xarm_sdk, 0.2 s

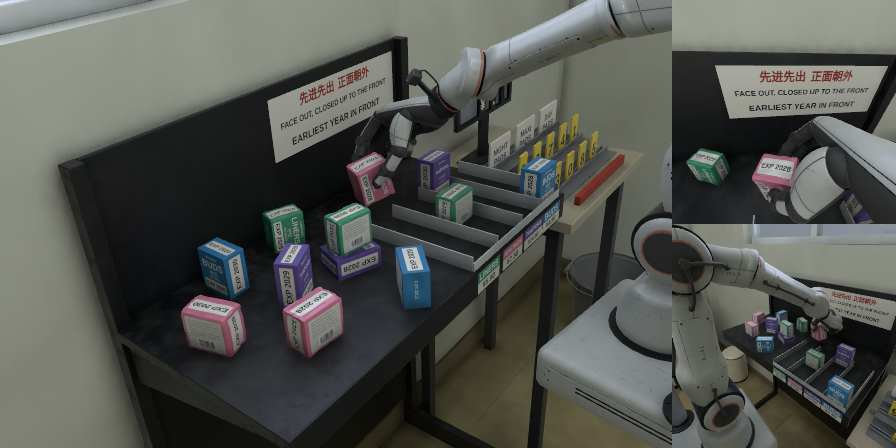R 617 131 109, 16 52 -84, 96 -27 1, 40, tips 21 34 177, 33 96 178, 9 95 178, -14 58 87, -30 57 78. Base. Camera -262 942 651, 68 -55 -48, -66 -75 -8
arm.set_servo_cartesian([617.2, 130.9, 109.4, 179.0, -32.7, 74.7])
arm.set_gripper_position(250)
arm.move_thumb(20.9, 34.3, 176.6)
arm.move_index(33.4, 96.2, 177.9)
arm.move_middle(8.9, 95.1, 177.6)
arm.move_ring(-14.1, 58.0, 86.8)
arm.move_little(-30.4, 56.7, 78.5)
base.move(0.0, 0.0, 0.0)

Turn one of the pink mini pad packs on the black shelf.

arm.set_servo_cartesian([613.5, 124.1, 114.2, 179.2, -25.2, 76.9])
arm.set_gripper_position(235)
arm.move_thumb(20.9, 35.4, 176.6)
arm.move_index(33.2, 94.5, 177.5)
arm.move_middle(8.9, 93.7, 177.1)
arm.move_ring(-14.2, 57.4, 89.4)
arm.move_little(-30.0, 55.9, 80.9)
